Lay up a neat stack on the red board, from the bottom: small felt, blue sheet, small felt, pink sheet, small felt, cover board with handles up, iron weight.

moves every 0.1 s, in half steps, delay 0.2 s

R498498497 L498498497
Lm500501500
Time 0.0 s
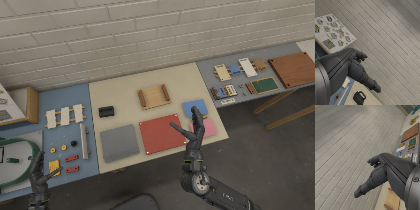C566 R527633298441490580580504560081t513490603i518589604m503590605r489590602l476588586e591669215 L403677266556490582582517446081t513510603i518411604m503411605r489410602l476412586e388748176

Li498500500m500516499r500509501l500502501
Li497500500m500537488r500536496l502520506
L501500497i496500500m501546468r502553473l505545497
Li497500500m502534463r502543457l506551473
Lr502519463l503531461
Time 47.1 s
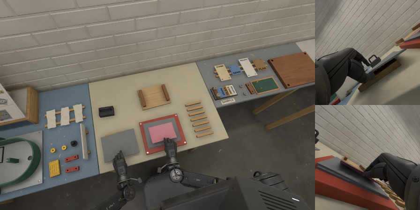C566 R521743303480564574499424565000t513534606i514545606m505537556r492535550l482534545e604721240 L460744282477565573519576438014t512479604i513442605m506464562r492466555l483467550e428685202

R503496501478500495500t499500499i499500499m500500502r500500502l500500501 Le502502492
R503496501470500493500t499490499i498510500m500500505r500500503 L503496498t500496500i500504500
R502496499469500491500t499487499i498514500m500500506r500499503l501498503 Lt500497500i500504500
R502498496469498491500t500488498i499514498r500500502 L502494496t500497500i500504500e503500486
R501498494471498492500t500493499i499507499r500500502l500499502 Lt500497500i500504500e505502485
R501496494480500494500t500498500i500502500l500500501 L503496498t500496500i500505500
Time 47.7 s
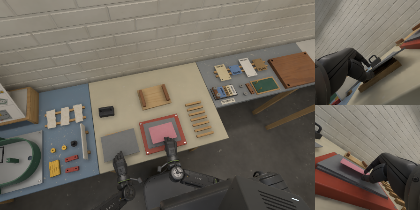C566 R521743303483576562496436577008t512525605i513554606m505537561r492534553l482533547e603721238 L460744282477565573519576438006t513475604i513448605m506464562r492466555l483467550e429685201

R503492493488500496500r499500502l500500501 L503496498i501505500
R503478493495498496500l500500501 L503496498t500496500i501505500e504502488
R507462496500494496500 L503494498t500496500i501505500e505502485
R514452500504486488500 Lt500496500i501505499e505502485
R525450506511476479500 L503496498t500495500i501506499
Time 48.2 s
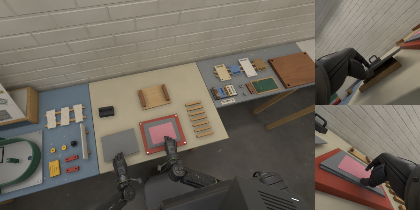C566 R521741301486584553492446584014t512521605i513558605m505537562r491534555l482532549e603721236 L460743281477565573519576438000t513470604i514454606m506464562r492466555l483467550e430685198

R536454513515468474500 L502496496t500494500i501506498
R547458518516466473500 L502492499t500493499
R553464521515466472500 L499478503t500495499i500505499
R556468522515466472500 L499460510t500491497i501510497m500500498r500500499l500500499
R557472523515464472500 L495436522m500500497r500500497l500500498
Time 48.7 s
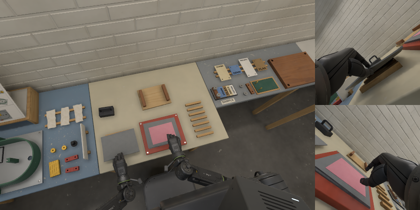C566 R527732303488582557469443576014t512521605i513558605m505537562r491534555l482532550e615719243 L461743281477565573519576438000t513468606i514454606m506464562r492466555l483467550e430685197

R557476523515464472500 L491420534t501490497i502510497
R560478524515466472500e594446564 L487412546m500500497l500500498
R560478524515466472500 L489412554i501509497r500500498l500500498
R562480523515466472500 L499404559m500500497r500500498
R562482523514466473500 L517398560
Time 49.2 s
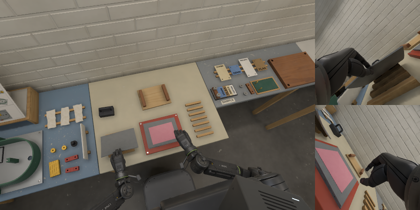C566 R539726308490577563440445558014t512521605i513558605m505537562r491534555l482532550e634710255 L459729287477565573519576438000t513468606i515456606m506463558r492466552l482467547e425677199

R562484523515466472500 L549402559r499499499l500499499
R562484523515464472500 L577416555
R562486523514464470500 L605438550503502501500r500499499
R562486523514466470500 L620458545503504501500r500499499e573622549
R562488523514466473500 L630474541e605640540
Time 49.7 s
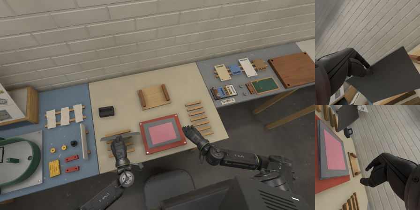C566 R551723313489572568417455534014t512521605i513558605m505537562r491534555l482532550e651691265 L466710300477565572519576438000t513468606i514456606m506463556r491466550l482466545e427683206

R560488524515466472500 L632486537502504499500e632642530
R562488523515464472500 L634494536502504499500e649630527
R563488524515464472500 L632500537e652606532
R563488524515464472500 L630504539500504500500
R560490524514466470500 L626506539e634560544
